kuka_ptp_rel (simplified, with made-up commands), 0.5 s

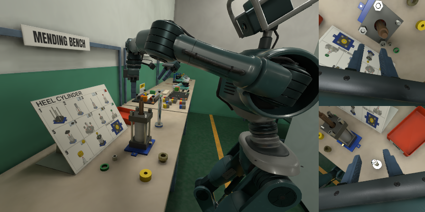R joints 103 75 -85 119 -79 64 1, 459 -233 317, 45 45 -77, 71 -71 0, 46. L joints 107 10 -101 68 -72 90 -103, 529 29 263, 0 1 -100, -35 94 1, 32. Torso joints 406. Base. Camera 255 674 430, 22 -93 -30, -97 -24 5

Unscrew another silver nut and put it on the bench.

L: PTP_REL {A1 -5.21, A2 -3.45, A3 0.09, A4 -0.64, A5 -3.40, A6 -3.38, A7 -15.18}
